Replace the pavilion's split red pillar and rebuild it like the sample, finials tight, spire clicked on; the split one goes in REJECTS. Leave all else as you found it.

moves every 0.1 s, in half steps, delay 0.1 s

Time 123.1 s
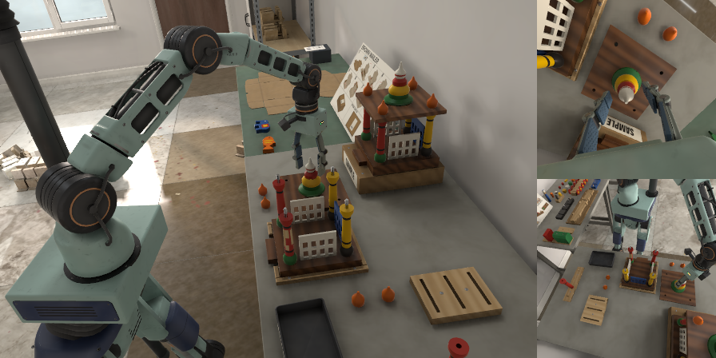C534 R511663510500600499422500562068e453556456

R498386484476496516500
R492400457472496518500
R484430417471496520500
R480462390471496520500
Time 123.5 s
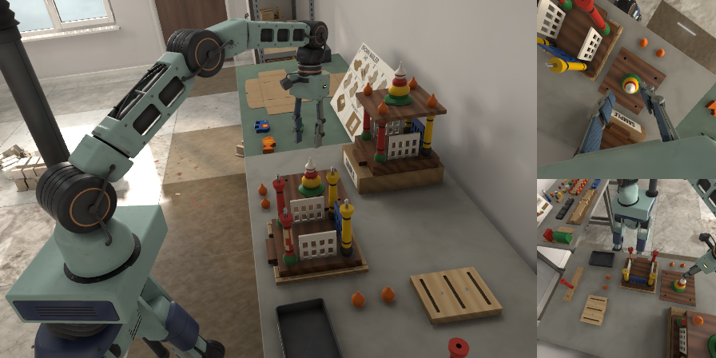C534 R511639506490598484420501559055e455559456

R480484378472496518500
R479496374474498518500
R477500374474498518500
R477502374476498518500e495472479
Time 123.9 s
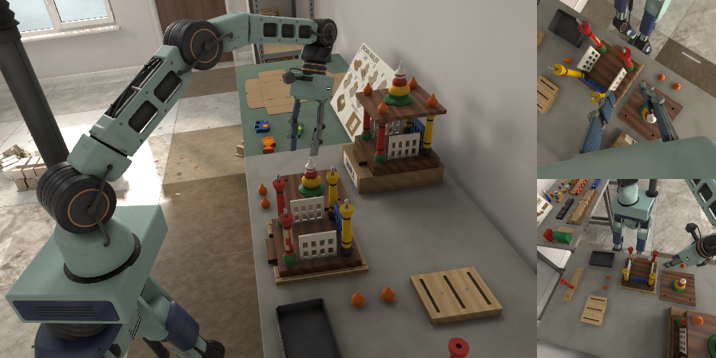C534 R506634481478591465418502557055e455552450

R479502374476496518500
R478500378476496518500
R481500382476498518500
R484508407480498515500
